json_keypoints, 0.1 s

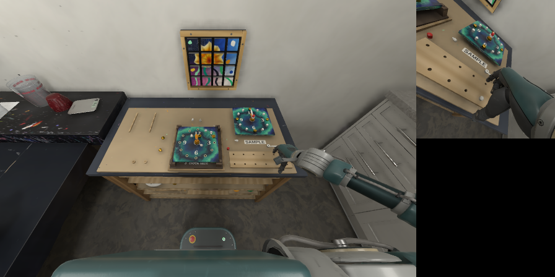R 428 -332 860, 1 0 -100, 100 -2 1, 61, tips 15 -6 124, 15 96 126, 6 43 75, -10 40 66, -22 39 60. Base. Head 0 54. Camera 125 -6 1455, 59 0 -81, 0 -100 0
{"arm": {"points": [426.8, -331.5, 979.7, 387.2, -330.8, 859.4, 468.0, -332.7, 859.9], "thumb": [15.0, -6.1, 124.4], "index": [15.1, 96.1, 125.7], "middle": [6.0, 43.4, 74.6], "ring": [-10.1, 40.5, 65.7], "little": [-21.5, 38.7, 59.6]}, "base": [0.0, 0.0, 0.000], "head": [-0.001, 0.941]}

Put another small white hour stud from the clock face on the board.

{"arm": {"points": [433.3, -301.6, 983.6, 401.2, -299.2, 863.4, 466.9, -304.5, 863.8], "thumb": [15.0, 4.8, 122.8], "index": [15.1, 85.1, 117.7], "middle": [6.0, 43.1, 74.7], "ring": [-10.1, 40.5, 65.8], "little": [-21.3, 38.6, 59.5]}}
